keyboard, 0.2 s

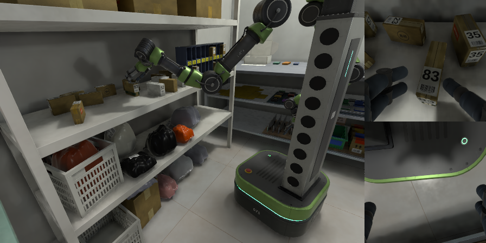R 759 668 1124, 0 100 0, -61 0 79, 126, tips 0 -75 146, 12 74 147, -12 74 147. L -285 194 1035, -68 65 34, 56 16 81, 45, tips 0 32 145, 12 -31 146, -12 -31 146. Base. Camera 1114, -2 41 91, 100 6 0

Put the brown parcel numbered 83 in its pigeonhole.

L> d1 r1
